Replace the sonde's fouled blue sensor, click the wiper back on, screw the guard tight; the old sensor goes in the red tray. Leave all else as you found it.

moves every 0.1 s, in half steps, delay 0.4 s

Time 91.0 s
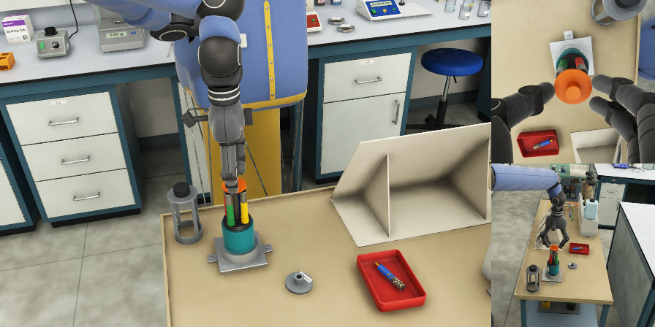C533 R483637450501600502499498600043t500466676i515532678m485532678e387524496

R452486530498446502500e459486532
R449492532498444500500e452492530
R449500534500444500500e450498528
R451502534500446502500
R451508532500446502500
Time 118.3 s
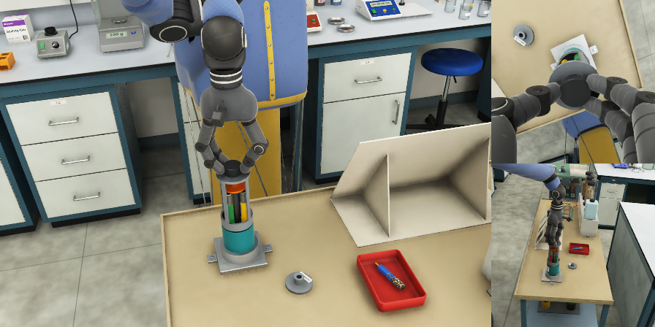C533 R484631450500600500410500543027t500475676i515525678m485524677e397505507

R498496502500600500500e487526483
R498496504500598500500
R498496504500598500500e487524485
R498496504500600500500
R499496506500600500500
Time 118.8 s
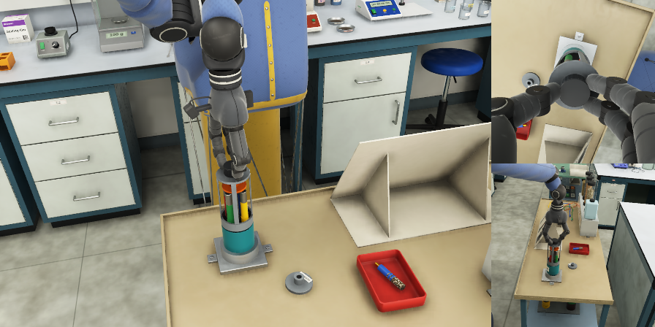C533 R484631449500600500480500598027t500475676i515525678m485523677e393512503

R499496506500598500500e489524487
R499496506500598500500
R501496508500598500500e493522489
R501496508500598500500e493522489
R501496508500598500500e493522489
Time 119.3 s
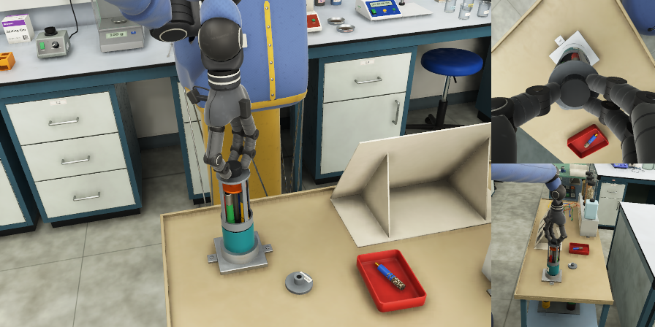C533 R483632449500600500566500575026t500475676i515525678m485523677e389518500

R501496508500598500500e493522487
R503496508502598500500e493522487
R503496508502600500500e495522488
R503496508500600500500e495522488
R505494508500598500500e495522488
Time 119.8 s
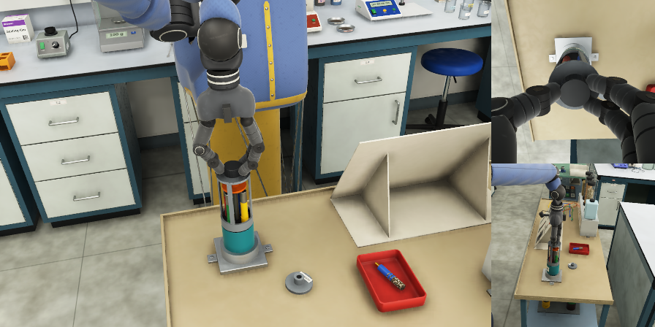C533 R483632450500600499600500494026t500475676i515525678m485523678e387523497

R505496508500598500500e497522488
R504496506500592500500e497520490
R504494506500558500500
hold
hold
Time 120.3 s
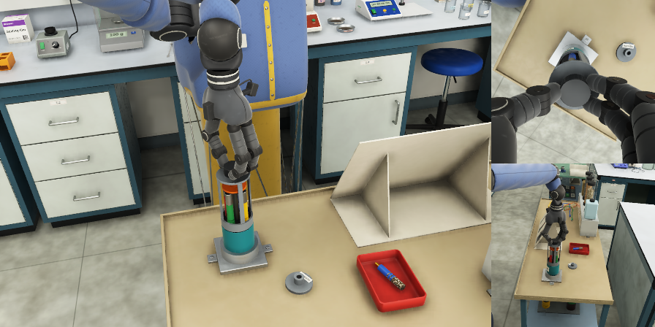C533 R483632450500600500547500412026t500475676i515525678m485523678e385528495

hold
Rt500514494i500488496m500489496
Rt500499500i500499500m500499500
Rt500499500i500501500m500501500
Rt500498500i500502500m500502500
R504496504t500497500i500503500m500503500
Rt500495500i500504500m500505500
Rm500505500
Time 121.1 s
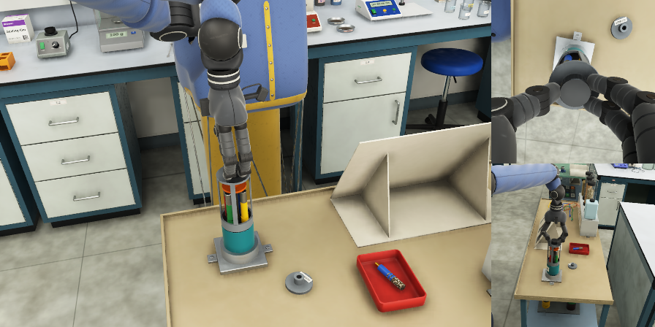C533 R483632450500600500532500405030t500473676i515527678m485525678e385529494

hold
hold
hold
R502494504500488500500e502488506
R502490504500466500500
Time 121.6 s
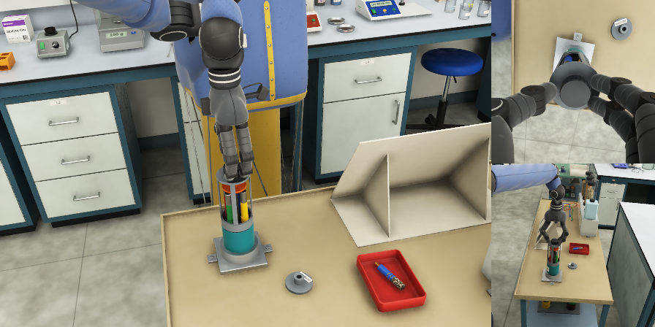C533 R483631450500600500532500405040t500468676i515531678m485531678e385529494

R500488504500440500500e505478512
R500492502500418500500m500499500e505480510
R500494500498406500500e505484508
R502496500498402500500
R500498502500402500500e507486507
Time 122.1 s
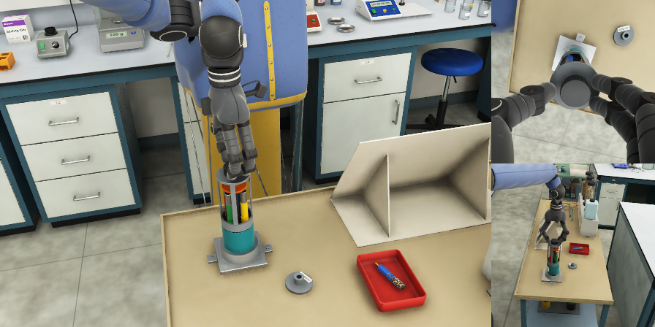C533 R483630451500600500554500416041t500468676i515531678m485532678e386525496

R500498502500402502500
R502496502500402500500
R502496500500402500500e509484509
R502498500498402500500
R502496502498402500500e511480509
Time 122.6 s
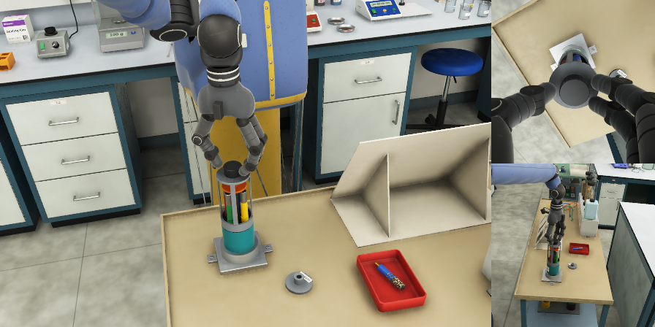C533 R483630450500600500599500490041t500468676i515531678m485531678e388520499

R502496502500402500500
R502498502500402502500e513482509
R502500502498404500500
R504496502498402500500e513480513
R502496504500402500500
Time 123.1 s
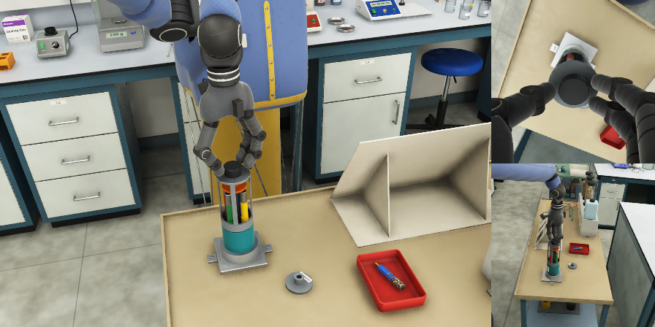C533 R483630450500600500569500573041t500468676i515531678m485531678e390515501

R504496504500402500500e517478511
R504496504500402500500
R502496504498402500500
R502498504498402500500e515480513
R502498504500402500500
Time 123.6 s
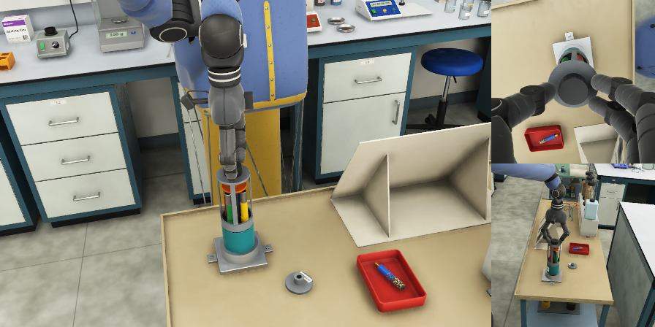C533 R484630450500600500485500599041t500468676i515531678m485531678e394508505

R502498504500402500500
R502500504500398500500e519478514
R502502504498396500500
R502502504498398500500
R502502504500422500500e517486511
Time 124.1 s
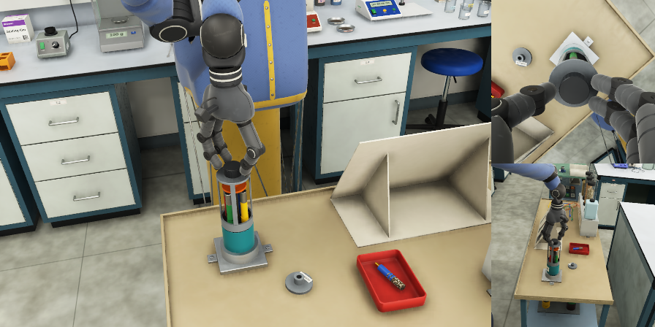C533 R484630450500600500408500539041t500468676i515531678m485531678e398502509

R500500504500462500500
hold
hold
hold
Rt500504501i500494500m500495500
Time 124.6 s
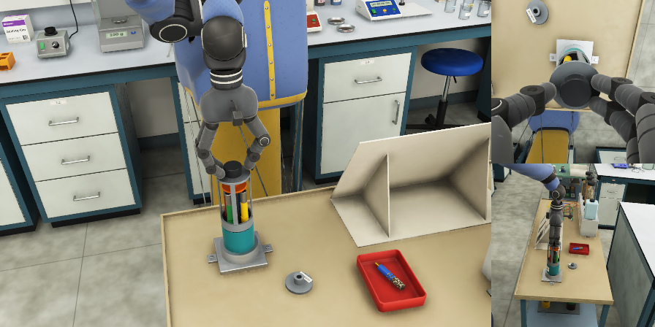C533 R484632450500600500403500475041t500468676i515531678m485531678e404497513

hold
Rt500504501i500494500m500495500
Rt500505500i500499500m500495500
Rt500506500m500494500
Rt500502499i500498499m500499499
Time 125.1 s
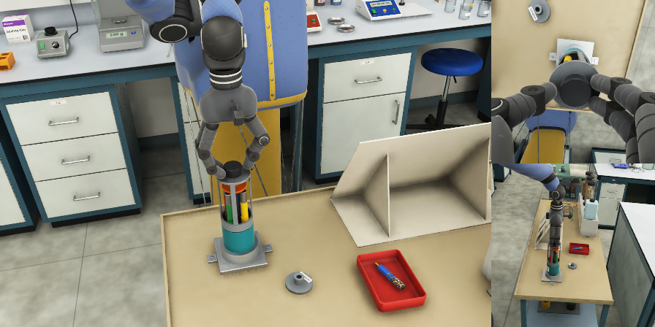C533 R484631450500600500403500475035t500470677i515528679m485528678e403497513

Rt500512496i500488497m500491497
Rt500520491i500481494m500484494
R502498502500522500500t500522491i500481494m500483494e480530476
R502496502500560500500t500522491i500481493m500482494e456560456
R502496500500588500500t500524490i500479492m500481493
R502496500500600500500t500527488i500477491m500479492
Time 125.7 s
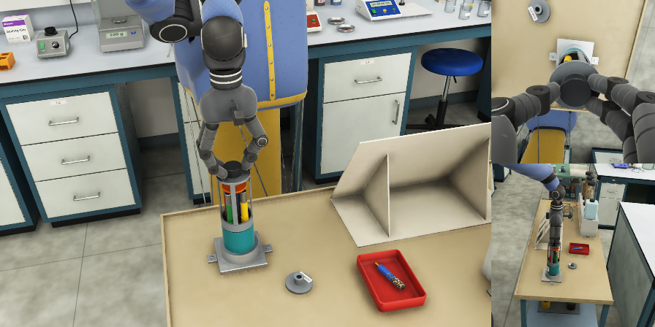C533 R484632450500600500403500477027t500475676i515525678m485524678e403497513

R502496502500600500500t500530486i500475491m500477491
R500496502500600500500e482528481
R500496502500598500500
R500496502500598500500
R498496504500598500500e485526485
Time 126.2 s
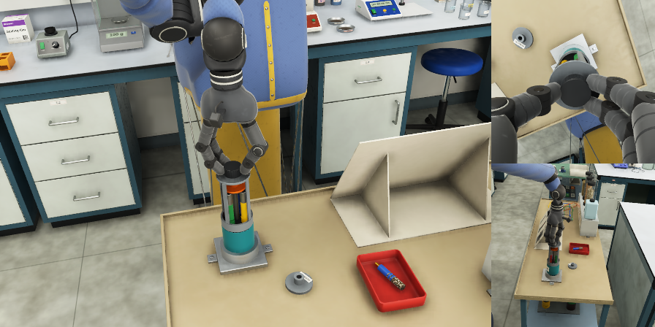C533 R484632450500600500412500548026t500475676i515525678m485524678e395508505

R498496504500598500500
R498496504500598500500e489524485
R498496504500600500500
R501496506500598500500e489524487
R501496506500598500500
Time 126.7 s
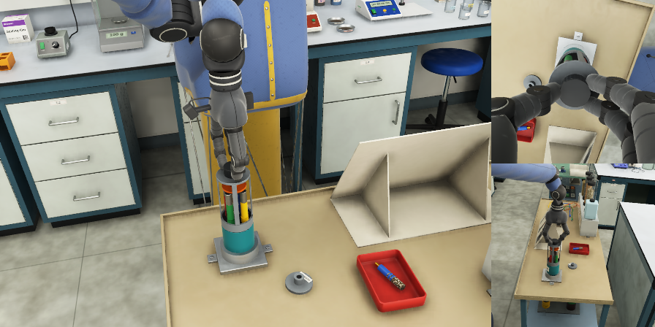C533 R484632449500600500485500599026t500475676i515524678m485523678e391514501

R501496506500598500500e491524487
R501496508500600500500
R501494508500600500500e491522489
R501494508500598500500e491522489
R503494508500598500500e493522489
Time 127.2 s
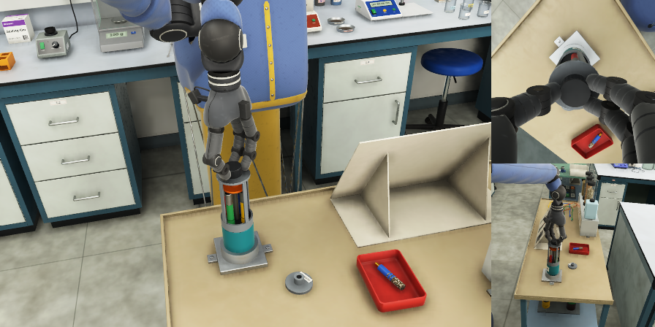C533 R483632449500600500576500565026t500475676i515524678m485523678e388520498

R503494508500598500500e493522489
R503494508500598500500e495520490
R505494508500598500500e495520488
R505494508500584500500e500504496
R504494506500562500500e509476511
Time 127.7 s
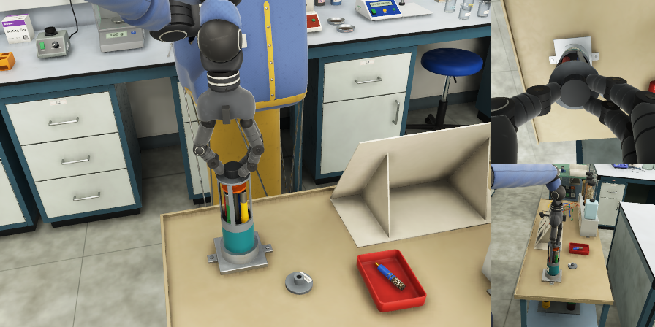C533 R483632450500600500599500488026t500475676i515525678m485523678e386525496

R504494506500546500500e511470515
R504494506500540500500
R504494506500540500500e500502498
R504494506500540500500e505486508
R506494505500540500500e509478511
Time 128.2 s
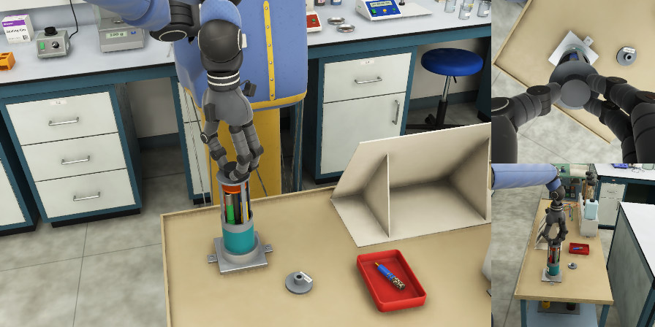C533 R483632450500600500569500428026t500475676i515525678m485523678e387523497

R504496504500542500500
R502496502500534500500
R500496502500518500500t500529487i500479492m500474490
hold
hold
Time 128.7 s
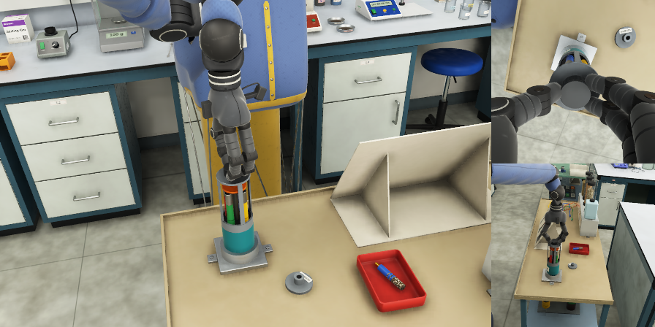C533 R484632451500600500540500408026t500476676i515522678m485526678e389520498

R498492502t500522491i500485494m500479493
R498490502500506500500t500508497i500495498m500493498
R498488502t500499500i500501500m500501500
R498486502t500498500i500502500m500502500
R498486502t500497500i500503500m500502500
R500484502t500496500i500503500m500503500e500494504
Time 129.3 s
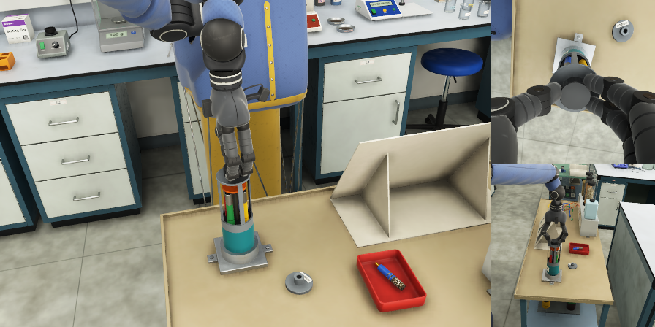C533 R484632451500600500534500406026t500475676i515522678m485527678e388521498

R500472502498500500500t500488500i500513499m500511500e501486510
R502456506496498500500t500481501i500524499m500518500e499480514
R503450516488492503500t500480500i500523499m500519499e498472520
R502454524478486506500t500486500i500514500m500513500e496466528
R503456536469480509500m500506500e495460537
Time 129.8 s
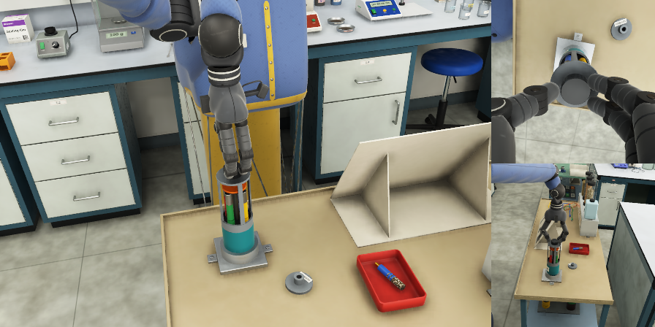C533 R483627450500600499532499405045t500466676i515532678m485535678e388519500

R502454542463476511500e496454543
R502454546459474512500e498452544
R504454546459474511500t500499500e500450548
R504456546459474511500e510432565
R502456544459474513500e514428571
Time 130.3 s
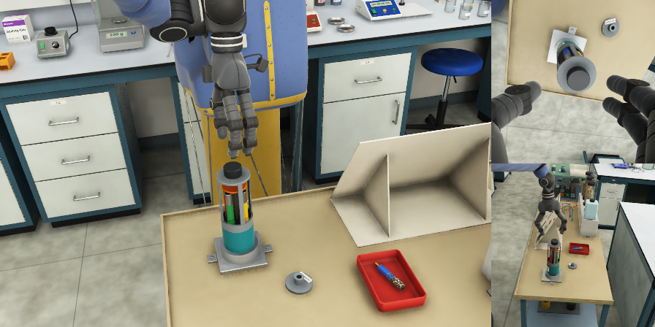C533 R483617456496597478546482413079t500449677i515550678m485550678e387508509

R500456544461474511500e509446561
R501460540463476511500
R499470532471482508500
R502480522480486506500
R501488512490492503500
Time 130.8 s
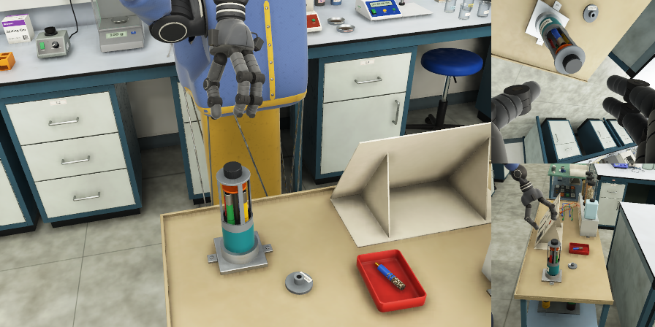C533 R484605467496581442567459439080t500448677i515551678m485550678e390491526

hold
hold
hold
hold
hold
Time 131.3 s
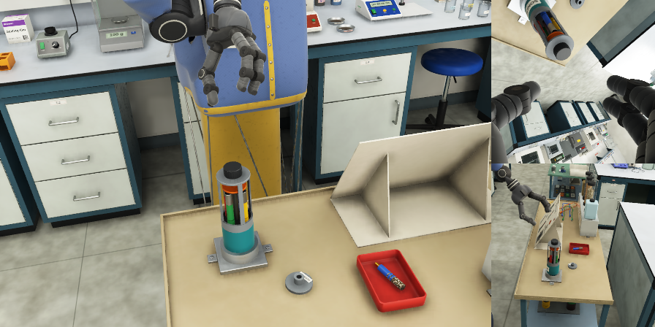C533 R483600471500571429575453454080t500448677i515550678m485550678e390487531

hold
hold
hold
hold
hold
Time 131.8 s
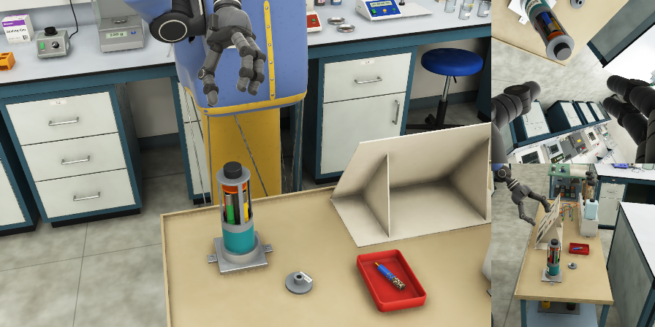C533 R483600471500571429575453453080t500448677i515550678m485550678e390487531

hold
hold
hold
hold
hold
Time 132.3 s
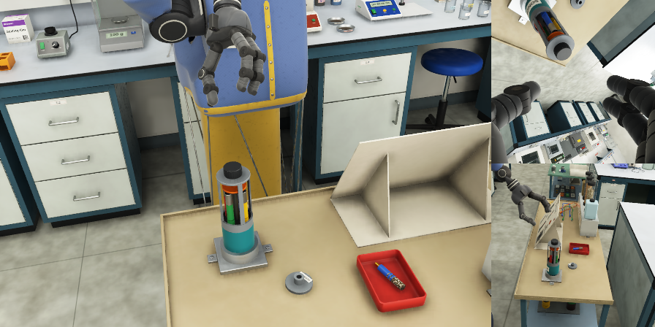C533 R483600471500571429575453453080t500448677i515550678m485550678e390487531

done
